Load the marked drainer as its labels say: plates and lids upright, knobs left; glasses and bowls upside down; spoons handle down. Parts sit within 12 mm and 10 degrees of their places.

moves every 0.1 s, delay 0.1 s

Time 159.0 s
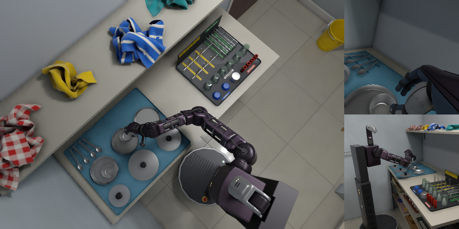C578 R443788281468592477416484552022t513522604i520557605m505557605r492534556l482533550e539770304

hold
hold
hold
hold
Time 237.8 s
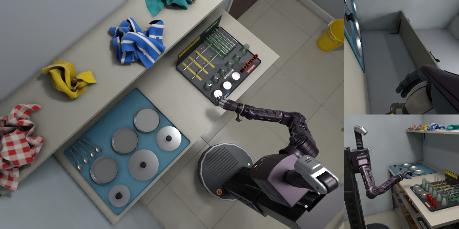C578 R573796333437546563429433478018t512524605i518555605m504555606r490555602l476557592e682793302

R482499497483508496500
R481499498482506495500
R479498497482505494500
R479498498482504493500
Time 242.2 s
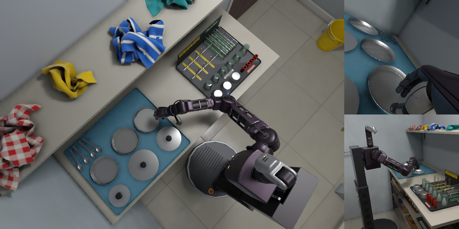C578 R485806308482598489402482504018t512524605i518555605m504555606r490555602l476557592e581780323

hold
R500499499
hold
R500504499
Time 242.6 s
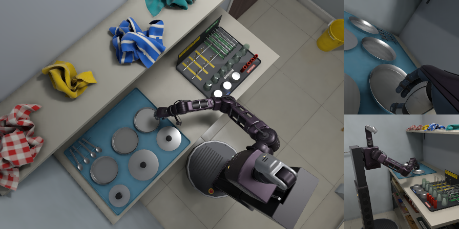C578 R485807308482598489402482504018t512524605i518555605m504555606r490555602l476557592e581780323

R499514499
R497524498
R497530498
R497529498500499500500
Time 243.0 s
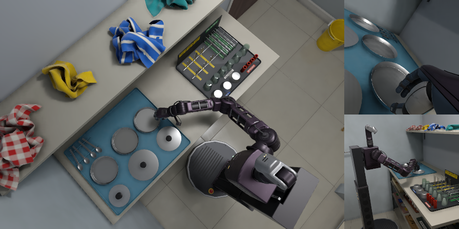C578 R485811308482598489402482504018t512524605i518555605m504555606r490555602l476557592e581782322

R498523499
R499514499500500500500
hold
hold
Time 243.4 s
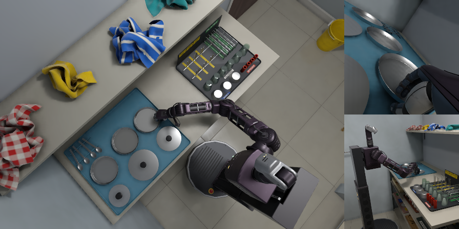C578 R483822308482598488402482503018t512524605i518555605m504555606r490555602l476557592e581785319

hold
R499502499t500506500i500495500m500494500r500495500l501495500
hold
Ri500494500m500494500r500495500l500495500
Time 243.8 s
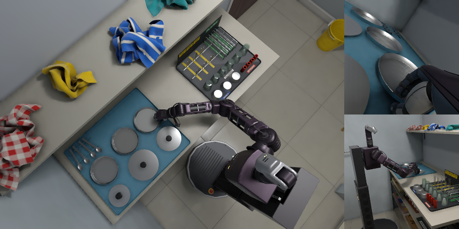C578 R483822308482598488402482504017t512525605i518554605m504554606r490555602l477556592e581785319

Rt500506500i500494500m500494500r500494500l500495500
Rt500505500i500494500r500495500l500495500
Rt500505500i500494500m500494500r500494500l500497500
Rt500500499i500495499m500494499r500498500l500501500
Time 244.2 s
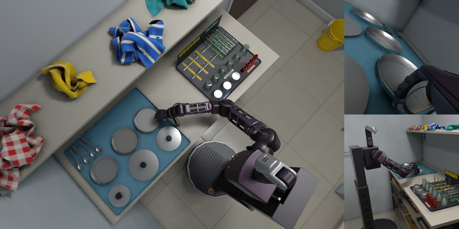C578 R483822308482598488402482504005t512531605i518547606m504549606r490548603l477550592e580785319

Rt502517493i499492496m500496497r500497499l500498499
Rt504532483i498485492m500494496r501494497l501497499
Rt507542473i498480488m500492495r501493497
Rt506540474
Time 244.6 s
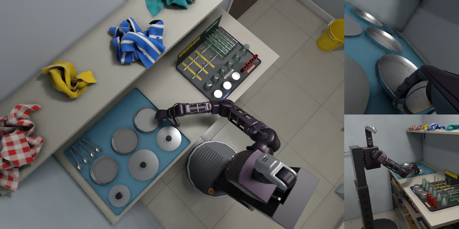C578 R483822308482598488402482503000t512532605i518543605m504545605r489546603l477549592e580785319

hold
hold
Rt507538475l500498500
hold
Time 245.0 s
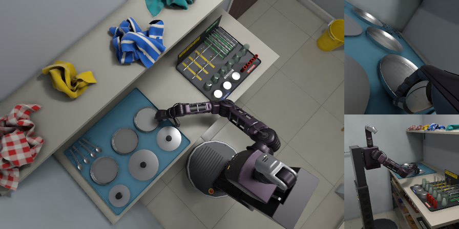C578 R483822308482598489402482503000t513533604i517544605m503544604r490545602l477548592e580785319

hold
Rt506538475
hold
hold
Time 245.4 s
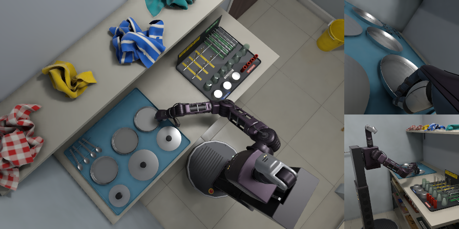C578 R483822308482598489402482503000t513533604i517544605m503544604r490545602l477548592e580785319

hold
hold
hold
R498491500
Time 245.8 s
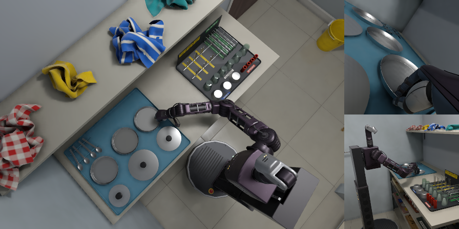C578 R483822308482598489402482503000t513533604i517544605m503544604r490545602l477548592e580785319

R495480500
R491469499t507538475
R490465498t506537476
R490462499t505536476i498477487
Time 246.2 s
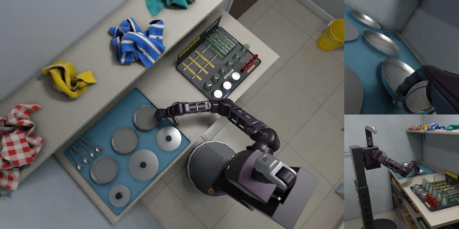C578 R482817308482598488402482504000t514534604i517545605m503544604r490544602l477547592e578782320

R491461499t503535477r500496498
R493458499
R497456500t501533478
R509458509504500500500
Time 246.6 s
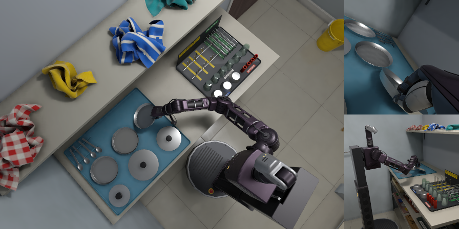C578 R478800308482598488402483504000t515537603i518547606m503544605r489544602l477546592e573776322

R523462519509501501500
R534471529512501501500e528485526
R539479534514501501500
R542483536515502500500
